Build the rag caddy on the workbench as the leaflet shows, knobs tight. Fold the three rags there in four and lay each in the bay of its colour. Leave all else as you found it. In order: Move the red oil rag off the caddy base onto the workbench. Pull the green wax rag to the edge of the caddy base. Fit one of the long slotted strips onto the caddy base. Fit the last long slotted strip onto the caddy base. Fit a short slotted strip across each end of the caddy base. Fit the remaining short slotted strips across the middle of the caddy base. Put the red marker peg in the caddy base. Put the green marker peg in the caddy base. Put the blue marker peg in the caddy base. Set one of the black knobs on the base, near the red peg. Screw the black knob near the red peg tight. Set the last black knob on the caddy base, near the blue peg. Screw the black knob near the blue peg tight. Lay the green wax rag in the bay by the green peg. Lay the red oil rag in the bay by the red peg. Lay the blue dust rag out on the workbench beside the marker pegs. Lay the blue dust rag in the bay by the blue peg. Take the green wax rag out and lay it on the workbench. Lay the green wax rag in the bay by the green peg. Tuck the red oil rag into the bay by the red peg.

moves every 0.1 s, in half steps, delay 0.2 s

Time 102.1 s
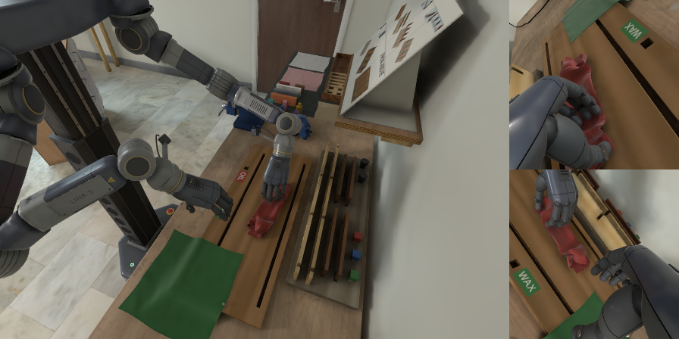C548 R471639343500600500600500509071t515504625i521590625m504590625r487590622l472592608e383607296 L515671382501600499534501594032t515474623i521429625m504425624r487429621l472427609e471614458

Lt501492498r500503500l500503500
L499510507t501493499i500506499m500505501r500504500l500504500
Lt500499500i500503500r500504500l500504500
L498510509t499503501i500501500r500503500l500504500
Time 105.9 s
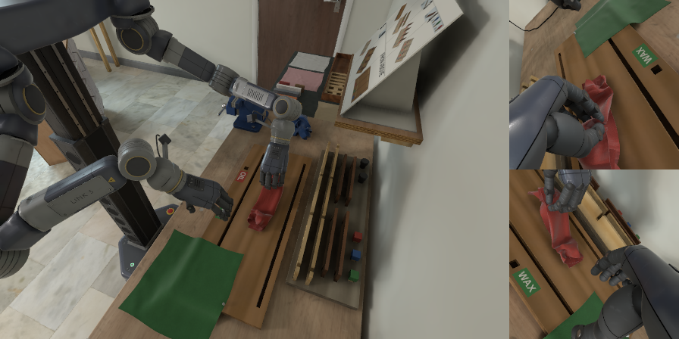C548 R471639343500600500600500509071t515504625i521590625m504590625r487590622l472592608e383607296 L512652381500600499530501595000t517455621i522441624m504439624r487442621l473441609e473610463

L484428499493496502500e508484509
L484430499493494502500i499509497l500501500
L486430498493494502500
L486428498495494503500m500502499
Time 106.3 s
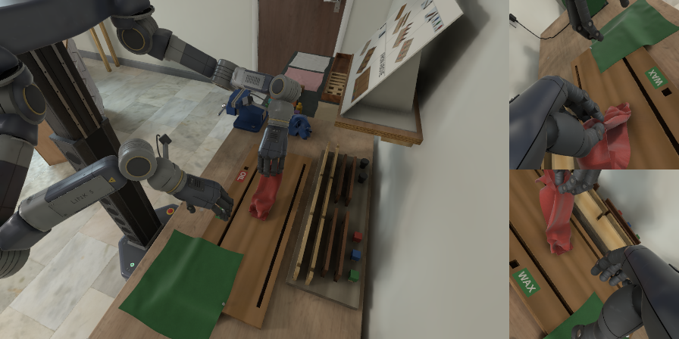C548 R471639343500600500600500509071t515504625i521590625m504590625r487590622l472592608e383607296 L509636380499600495526505596000t517455621i522441624m504440624r487443621l473441609e475607466

L486428498495496503500
L486428498493496502500
L484428499493494502500e510476504
L484428499493494502500e512472505
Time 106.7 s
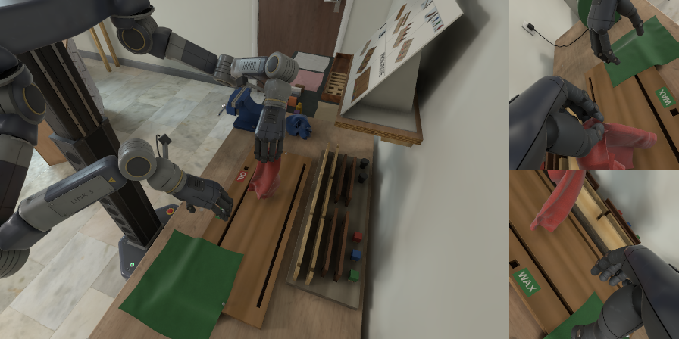C548 R471639343500600500600500509071t515504625i521590625m504590625r487590622l472592608e383607296 L506620379498599490522510597000t517455621i521440625m504440624r487443621l473441609e477603466

L486432498493496502500
L489446498496496502500
L492462500497498500500
L494482500
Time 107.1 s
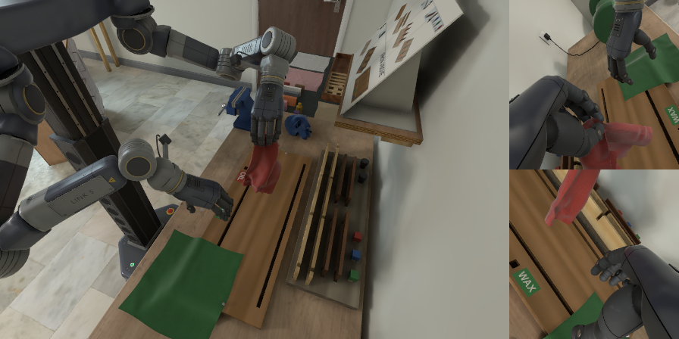C548 R471639343500600500600500509071t515504625i521590625m504590625r487590622l472592608e383607296 L503605378497599485518515597000t517454621i521440625m504440624r487443621l473441609e479598467

hold
L499498501
hold
hold
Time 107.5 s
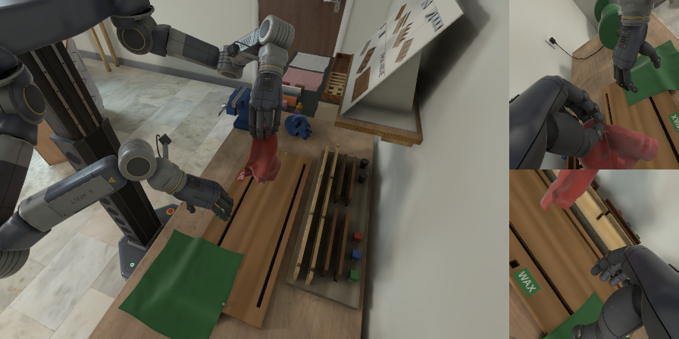C548 R471639343500600500600500509071t515504625i521590625m504590625r487590622l472592608e383607296 L503602378497599484518516597000t517454621i521440625m504440624r487443621l473441609e479597466

hold
hold
hold
hold
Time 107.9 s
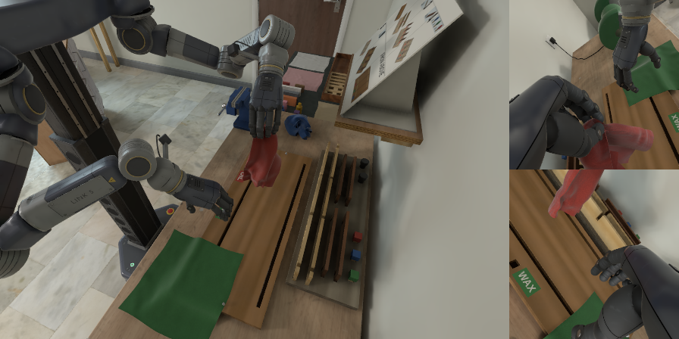C548 R471639343500600500600500509071t515504625i521590625m504590625r487590622l472592608e383607296 L503602378497599484518516597000t517454621i521440625m504440624r487443621l473441609e479597466

R498494506501498496500 L499498504500492500500
R496490510501498490500t500499500 L499496504500484500500
R494488513502496486500t500504500i500498500m500499500 L500496506499476499500
R494486516503494481500t500501500i500499500r500499500l501499500 L502496507499470499500
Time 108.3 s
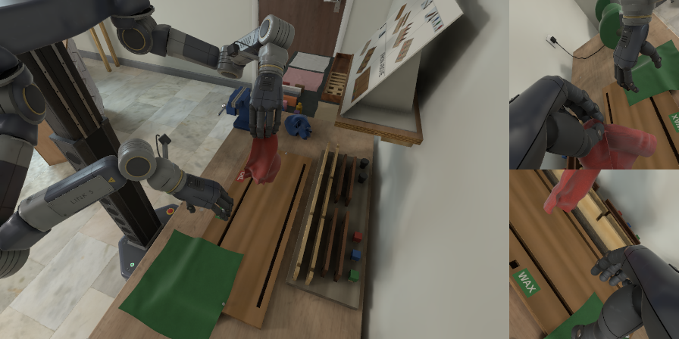C548 R471638343501600501600499510071t515504625i521590625m504590625r487590622l472592608e382607296 L503602378497599484515516597000t516454621i521440625m504440624r487443621l473441609e479597467

R497484516503494479500t500504500i500497500m500498500 L502496507500468500500
R497484516504496480500t500500499i500499500r500498500l500499500 L502496507500470500500e497500519
R495484517503496481500t500503500i500498500 L502496507500470500500
R495484517503494481500t500499500i500499500l500499501 L503496505499468499500
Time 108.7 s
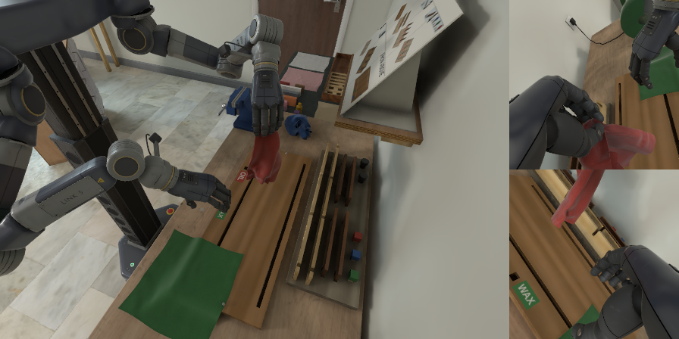C548 R471635346514599503598485513067t515506625i521588625m504588625r487589622l473590609e376611298 L504601379501599484495517598000t516454621i521440625m504440624r487443621l473441609e478599470

R495486517503494481500 L503496505499468499500
R495486514504494480500t500501500r500499500 L502494507500468500500
R495486514503494479500t500501500m500499500l500499500 L502496507500468500500
R497484516503496479500t500499500m501500500r500498500l500499500 L502496507499470499500
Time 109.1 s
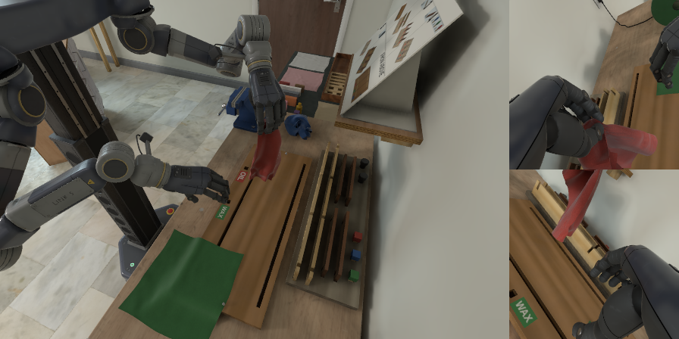C548 R471632350530595507594469517066t515507624i521587625m504588625r487588622l473589609e368617302 L505600380506599484469517593000t516454621i521441625m504440624r487443621l473441609e477599474

R495484517503496481500t500504500i500497500m500498500l500499500 L503496505500470500500
R495486517503494481500t500502500i500498500m500497500l500499500 L503496505500468500500e506488500
R497486516504494480500t500506500i500497500m500498500r500499500 L502496504500468500500
R497486516504494480500t500499500i500499500m500500501l500499500 L502496507500470500500
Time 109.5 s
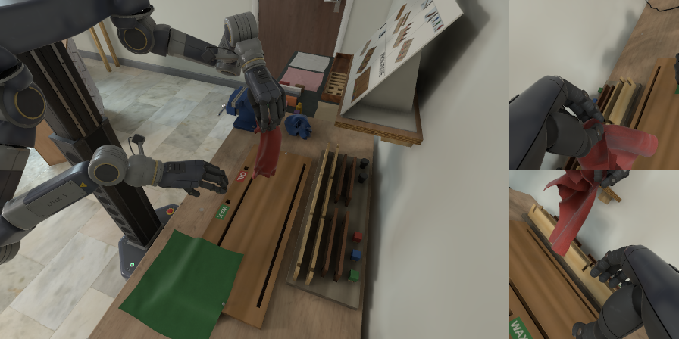C548 R471628353544589510587455519062t515509625i521585625m504586625r487586622l473588609e361621306 L506600381509598485447517583000t516454621i521441625m504440624r487443621l473441609e478598474

R497488513502496486500t500499500m500499500 L500494506499476499500
R495492509501498490500i500501500m500499500 L500496503501484499500
L499498501501492499500
hold
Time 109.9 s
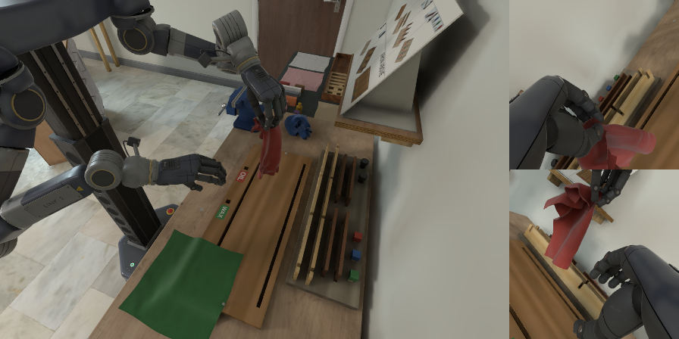C548 R471625356554583514580444521060t515510625i521584625m504585625r487585622l473587609e356623309 L507599382512598487432518571000t515454621i521441624m504440624r487443621l473441609e478597473

R499500501
hold
hold
hold
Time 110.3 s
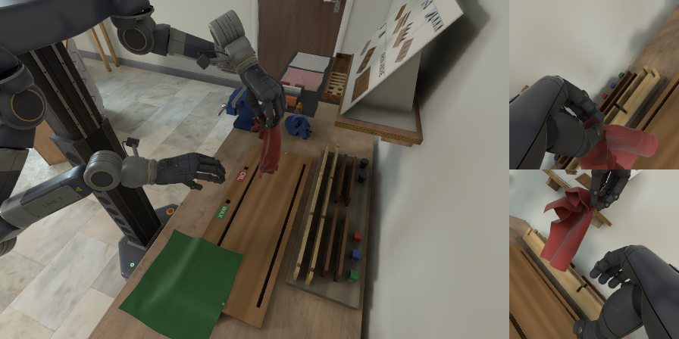C548 R471625356555582514579443521060t515509625i521584625m504584625r487585622l473587609e356623309 L507599382513598488430518569000t515454621i521441624m504440624r487443621l473441609e478596472

hold
hold
hold
hold
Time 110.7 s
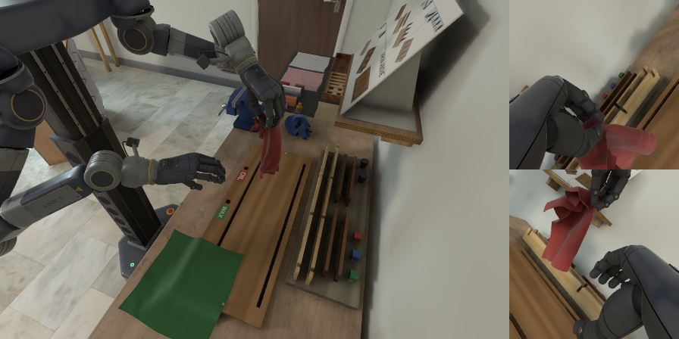C548 R471625356555582514579443521060t515509625i521584625m504584625r487585622l473587609e356623309 L507599382513598488430518569000t515454621i521441624m504440624r487443621l473441609e478596472

hold
hold
hold
hold
hold
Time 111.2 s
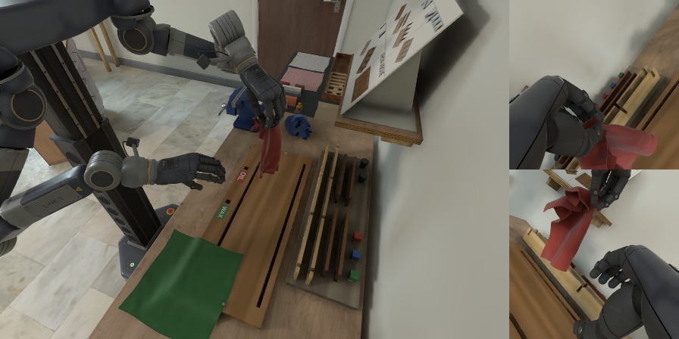C548 R471625356555582514579443521060t515509625i521584625m504584625r487585622l473587609e356623309 L507599382513598488430518569000t515454621i521441624m504440624r487443621l473441609e478596472

R499494513504498493500
R500490527505496486500t500501500i500499500r500499500
R501486541506494478500
R501482549508492473500
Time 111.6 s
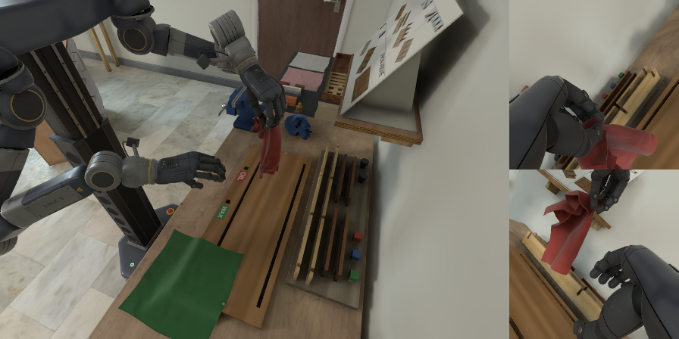C548 R471625358558580516577440521060t515510625i521584625m504584625r487585622l473587609e356624310 L507599382513598488430518569000t515454621i521441624m504440624r487443621l473441609e478596472

R504480552510492471500m500499500
R507480552510492471500r500499500l500499500
R513482554508492473500
R519482554510492474500t500501500
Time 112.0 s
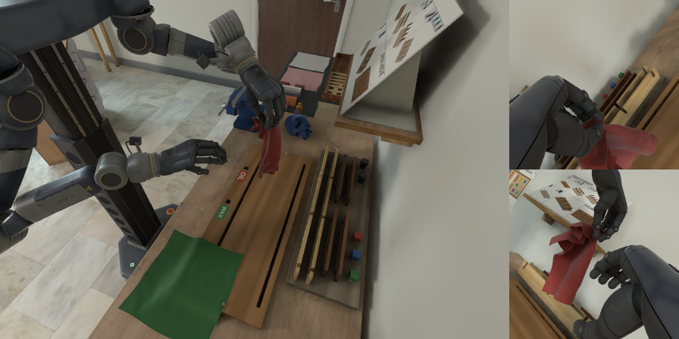C548 R473619370573563526560423520059t515510625i521584625m504584625r487584622l473586609e354631320 L507599382513598488430518569000t515454621i521441624m504440624r487443621l473441609e478596472

R524480554510492477500i500499500
R530480551509492478500r500499500
R531480549509492478500m500499500
R531482546509492478500
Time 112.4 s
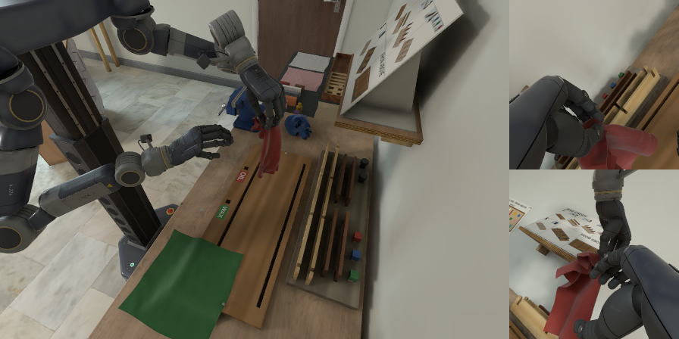C548 R480615382581547534544412518057t515511625i521583625m504583625r487584622l473586609e361637326 L507599382513598488430518569000t515454621i521441624m504440624r487443621l473441609e478596472

R526484537507494483500
R517488526505496488500 L499498501499500501500
R505494512
hold
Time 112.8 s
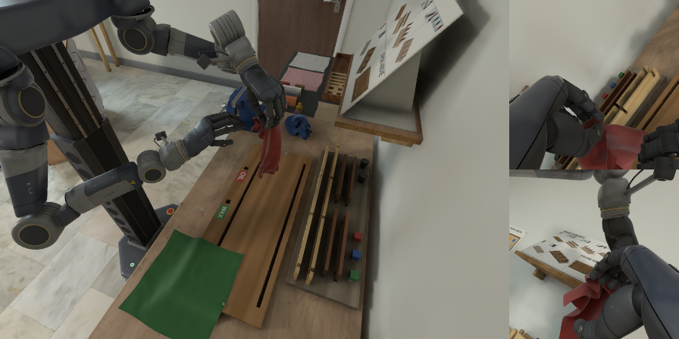C548 R486611391585535540532406515057t515511625i521583625m504583625r487583622l473586609e370640330 L508599382513598487430518569000t515454621i521441624m504440624r487443621l473441609e478596472

R497498500
hold
L497500500
hold
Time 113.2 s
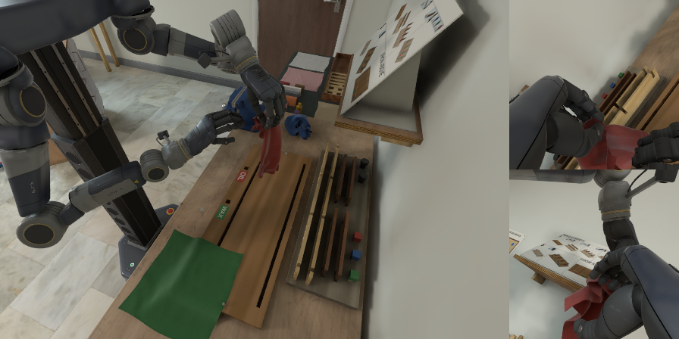C548 R486611391585534540531406515057t515511625i521583625m504583625r487583622l473586609e370640330 L508599382512598487430518569000t515454621i521441624m504440624r487443621l473441609e478597473

R497500500
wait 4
R499498501493498496500l500499500
R500498503485494492500r500499500
R501500501478490489500t500505500i500497500m500498500
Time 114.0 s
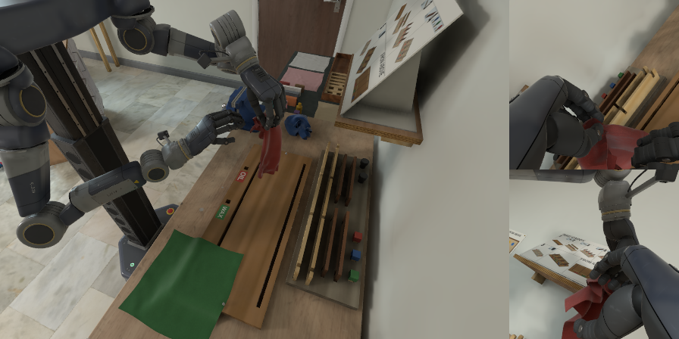C548 R486611391585534540530406517057t515511625i521583625m504583625r487583622l473585609e371640329 L508599383512598487430518569000t515454621i521441624m504440624r487443621l473441609e478597473

R504500501472488486500t500500499i500499500m500499500
R503498503471488485500t500504500i500497500m500498500
R502500504471488485500t500499500i500501500m500499500l500499500
R503498505469488486500i500501500
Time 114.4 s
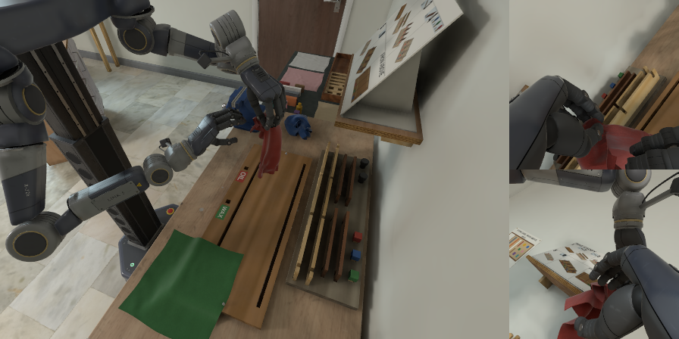C548 R487611391585534540519409537053t515513624i521581625m504581625r487582622l473584609e378631316 L508599382512598487430518569000t515454621i521441624m504440624r487443621l473441609e478597473

R504498504469488486500i500501500r500499500
R504500504471488485500
R504500504471488485500i500499500
R504500504469488486500
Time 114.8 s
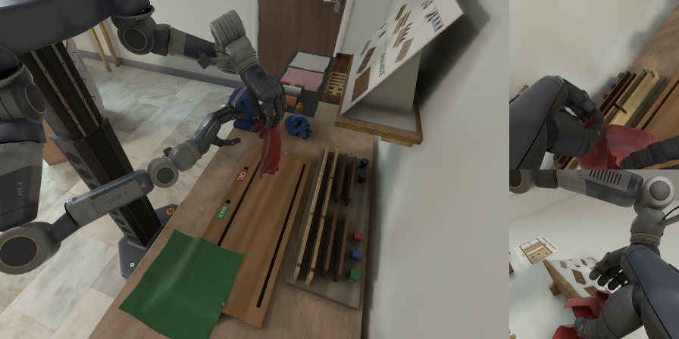C548 R489611392585534540505419558053t515513624i521581625m504581625r487582622l473583609e386620305 L508599382512598487430518569000t515454621i521441624m504440624r487443621l473441609e478597473

R506500505471488488500t500501500r500499500l500499500
R510500506471488488500i500499500m500499500
R512502508472488486500r500498500l500498500
R518504510475490489500t500505500i500497500m500498500
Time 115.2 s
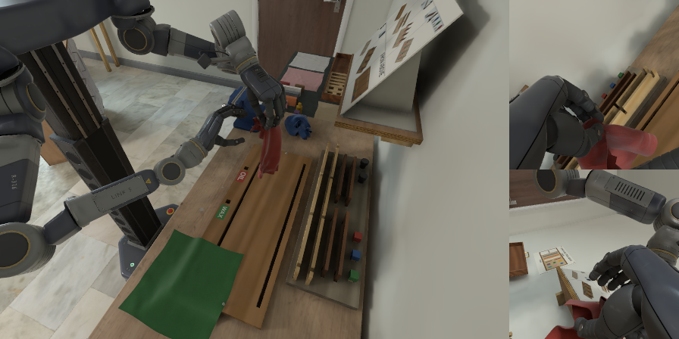C548 R491611393585534540491434575052t515513624i521580625m504580625r487581622l473583609e395606299 L508599382512598487430518569000t515454621i521441624m504440624r487443621l473441609e478597473

R523506513481494491500t500502500m500498500r500498500l500498500
R526508515485494492500t500506500i500497500m500498500
R525508514487494494500t500499500i500499500m500499500
R519506512488496495500t500499500m500499500r500499500
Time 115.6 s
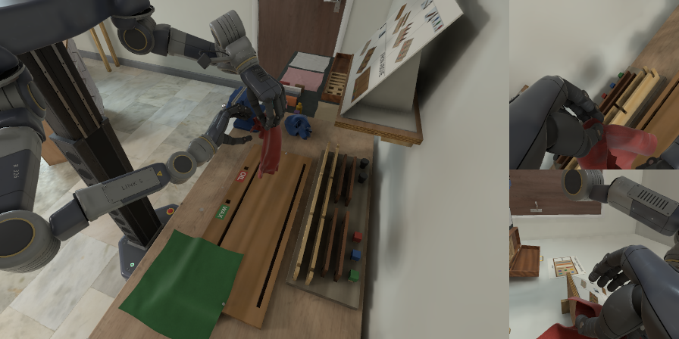C548 R496613396585534541481447583046t515517624i521577625m504578625r487579622l473580609e404598299 L508599382512598487430518569000t515454621i521441624m504440624r487443621l473441609e478597473

R512502508493498496500
R504500504
hold
hold
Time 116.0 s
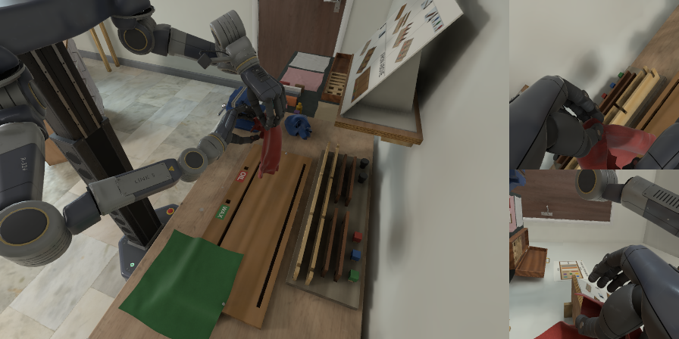C548 R500614397585534540478453585046t515516624i521577625m504577625r487578622l473580609e409595300 L508599382512598487430518569000t515454621i521441624m504440624r487443621l473441609e478597473

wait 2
Rt500501500i500499500r500497500l500497500
Rt500507499i500496499m500498499
Rt500501500i500499500m500499500
Rt500507500i500496500m500497500l500499500
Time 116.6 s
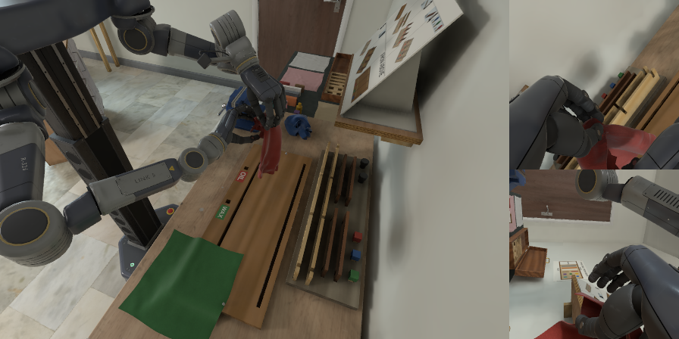C548 R500614397585534540479453585043t515518624i521575625m504577625r487576622l473578609e409596300 L508599382512598487430518569000t515454621i521441624m504440624r487443621l473441609e478597473

Rt500502500m500496500r500497500l500496500
Rt500503500i500498500m500499500
Rt500499500m500499500r500497500l500498500
Rt500503500i500498500r500495500l500495500
Rt500499500i500499500r500498500l500499500
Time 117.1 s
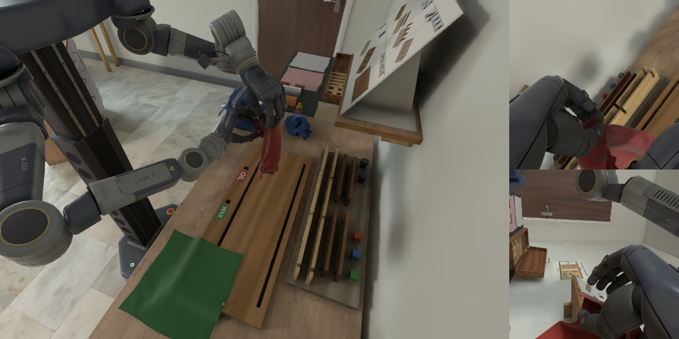C548 R500614397585534540479453585036t515522624i521572625m504574625r487572622l472574609e409596300 L508599382512598487430518569000t515454621i521441624m504440624r487443621l473441609e478597473

Rt500503500i500497500m500495500r500498500l500498500
Rt500501500i500499500m500499500r500498500l500498500
Rt500509498i500496499m500499499r500499500l500499500
Rt500501500i500499500m499500500
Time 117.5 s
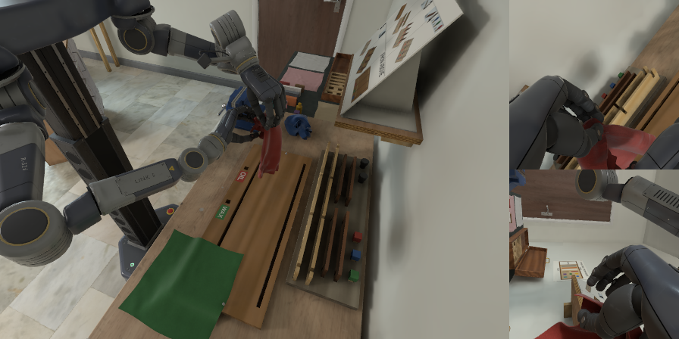C548 R500614397585534540479453585031t515524624i521570625m504570625r487569622l472571609e409596300 L508599382512598487430518569000t515454621i521441624m504440624r487443621l473441609e478597473

Rt500506499i500497500m500497500
Rt501511497i500494498m500495499
Rt500497501i500501500m500499500
Rt499496502i500500501m500497501r500497500l500497500
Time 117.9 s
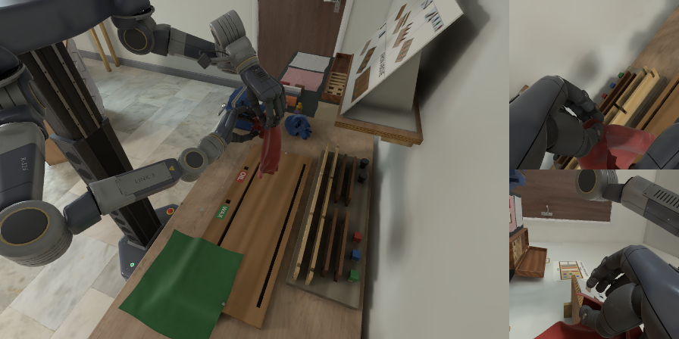C548 R500614397585534540479453585019t516532623i521565624m504568625r487568622l472571609e409596300 L508599382512598487430518569000t515454621i521441624m504440624r487443621l473441609e478597473

Rt500497501i500501501m500501501
Rt500499500i500501500m500500501l500499500
Ri500499500m500499500l500499500
Rt500502501i500496501m500495500r500497500l500497500
Rt500503500i500499500m500499499
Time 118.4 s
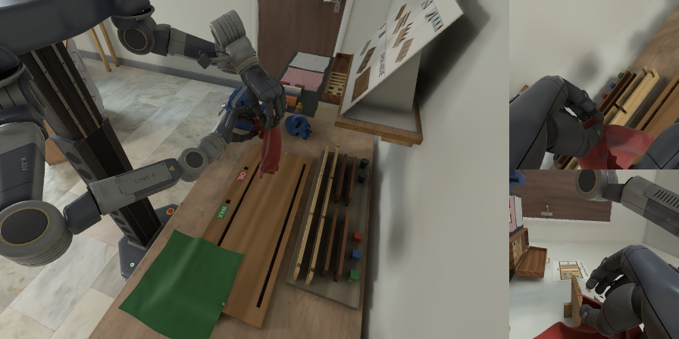C548 R500614397585534540479453585023t515529624i521567625m504567626r487566622l472568609e409596300 L508599382512598487430518569000t515454621i521441624m504440624r487443621l473441609e478597473

Rt500500501i500499500m500499500
Rt500503499i500496499m500498500r500494500l500494500
Rt500501500i500499500m500499500r500497500l500496500
Rr500497499l500497500
Rt500507498i500497499m500498499
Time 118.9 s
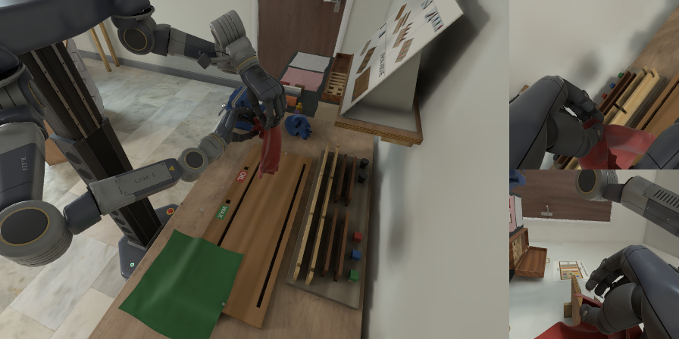C548 R500614397585534540479453585017t515531624i521562625m504563625r487560622l472562609e409596300 L508599382512598487430518569000t515454621i521441624m504440624r487443621l473441609e478597473

Rt501515496i500493498m500496499r500499500
Rt502518493i500491497m500495498
Rt501513495i500493498m500496499r500499500l500499500
Rm500497499r500498500l500498500
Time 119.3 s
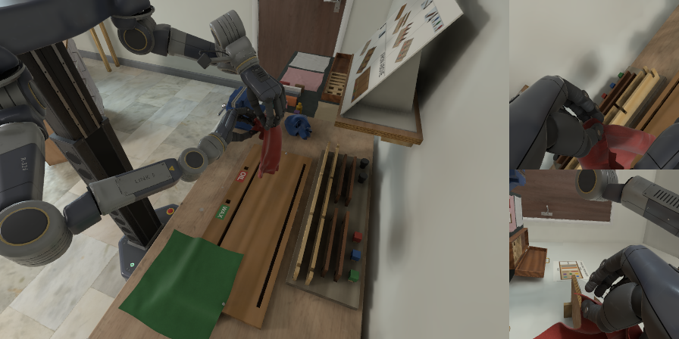C548 R500614397585534540479453585002t516542622i521557624m504561624r487558622l472561609e409596300 L508599382512598487430518569000t515454621i521441624m504440624r487443621l473441609e478597473

hold
Rt501509497i499493498
Rl501499500
Rm500497500r500499500
